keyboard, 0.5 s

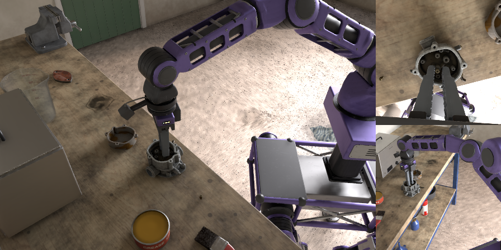R -62 584 542, -1 100 1, -30 -1 95, 13. Camera 1548, 0 68 73, 100 0 0

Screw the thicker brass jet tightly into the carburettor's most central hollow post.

> f1 x13
